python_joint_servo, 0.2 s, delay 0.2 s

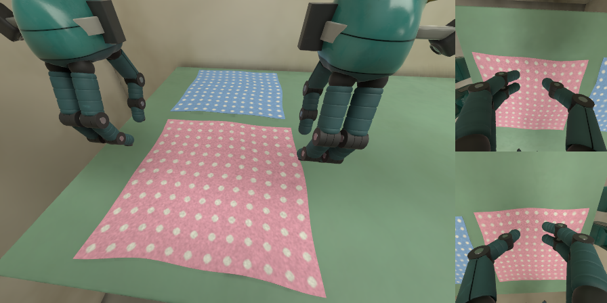R joints 92 48 -87 116 -93 75 88, 365 -79 98, -1 0 -100, -100 0 1, 35, tips 0 -27 145, 12 26 146, -12 25 146. L joints 93 65 -93 123 -92 69 77, 365 177 98, -1 0 -100, 100 0 -1, 36, tips 0 27 145, 12 -26 146, -12 -26 147. Torso joints 483. Base. Head 7 46. Camera 188 10 241, 69 8 -72, 12 -99 0
right.servo_j([1.611, 0.834, -1.517, 2.025, -1.619, 1.314, 1.528])
right.gripper.move(0.035)
right.move_thumb(0.000, -0.027, 0.145)
right.move_index(0.012, 0.026, 0.146)
right.move_middle(-0.012, 0.025, 0.146)
left.servo_j([1.624, 1.132, -1.628, 2.143, -1.604, 1.213, 1.336])
left.gripper.move(0.036)
left.move_thumb(0.000, 0.027, 0.145)
left.move_index(0.012, -0.026, 0.146)
left.move_middle(-0.012, -0.026, 0.147)
torso.move(0.483)
base.move(0.000, 0.000, 0.000)
head.move(0.121, 0.798)

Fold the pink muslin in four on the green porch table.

right.servo_j([1.558, 0.786, -1.579, 1.984, -1.701, 1.264, 1.530])
left.servo_j([1.548, 1.086, -1.664, 2.110, -1.700, 1.162, 1.357])
left.move_index(0.012, -0.027, 0.147)
left.move_middle(-0.012, -0.026, 0.146)
